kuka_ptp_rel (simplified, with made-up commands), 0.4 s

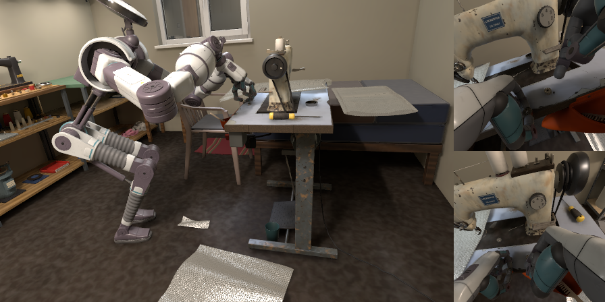R joints 104 59 -55 130 63 -83 118, 697 -148 859, 11 64 -76, 76 -55 -35, 0, tips 30 55 100, 26 61 154, 8 55 93. L joints 86 23 -44 114 41 -88 46, 736 -63 758, -8 -25 -97, -95 32 -1, 7, tips 25 -39 133, 26 -77 135, 9 -56 78. Torso joints 216. Base. Camera 522 -1602 1132, 6 92 -39, 99 -10 -8

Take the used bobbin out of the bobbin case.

L: PTP_REL {A1 0.30, A2 -0.12, A3 0.13, A4 -0.03, A5 0.19, A6 -0.30, A7 0.03}
L: GRIP(0.0)
